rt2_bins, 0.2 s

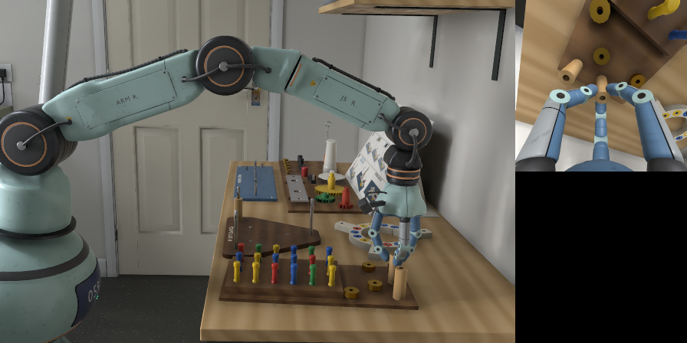R 646 -25 68, 0 0 -100, 2 100 0, 15, tips 0 -14 146, 14 9 146, -14 7 146. Base. Camera 350 -990 485, 2 97 -25, 100 -2 2

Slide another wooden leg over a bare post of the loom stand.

0 122 131 146 128 128 128 255 128 128 128 128 128 128 128 128 128 128 128 128
